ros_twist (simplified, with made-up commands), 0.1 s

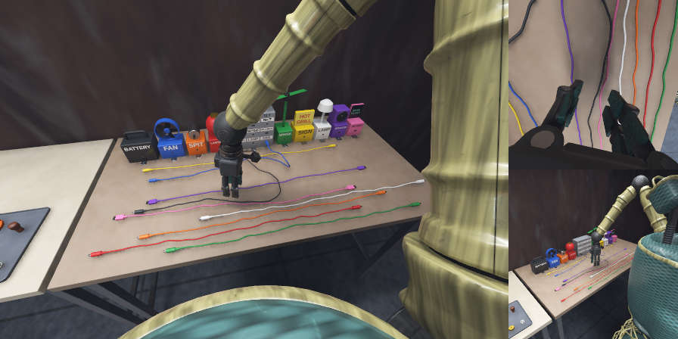R 583 -46 72, 2 4 -100, -93 36 0, 46. Base. Head -13 44. Camera 130 -18 589, 70 -16 -70, -22 -98 0

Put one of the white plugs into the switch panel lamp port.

twist: {linear: {x: -0.097, y: 0.135, z: -0.009}, angular: {x: -0.07, y: -0.01, z: 0.69}}
gripper: {position: 0.046}
cmd_vel: {linear: {x: 0.000, y: 0.000}, angular: {z: 0.00}}
head: {pan: 0.00, tilt: 0.00}
